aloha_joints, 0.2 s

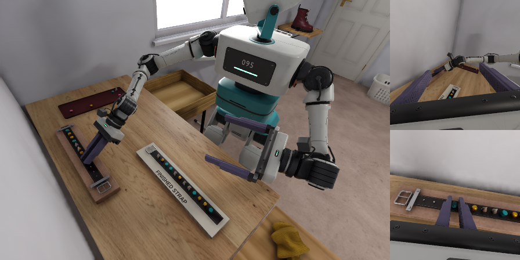R joints 55 48 -66 85 25 -51 -121, 697 -338 52, 78 -11 -62, -15 -99 0, 18. L joints 32 28 -3 102 -72 78 -28, 489 99 303, 16 -98 -7, -93 -17 33, 128. Torso joints 279. Base. Camera 862 252 692, -62 -39 -68, -60 80 8
[0.551, 0.491, -0.052, 1.780, -1.259, 1.354, -0.491, 1.00, 0.961, 0.832, -1.144, 1.490, 0.432, -0.887, -2.106, 0.14, 0.279, 0.000, 0.000, 0.000]

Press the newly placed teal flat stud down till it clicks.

[0.551, 0.491, -0.052, 1.780, -1.259, 1.354, -0.491, 1.00, 0.973, 0.834, -1.144, 1.493, 0.456, -0.898, -2.120, 0.14, 0.279, 0.000, 0.000, 0.000]
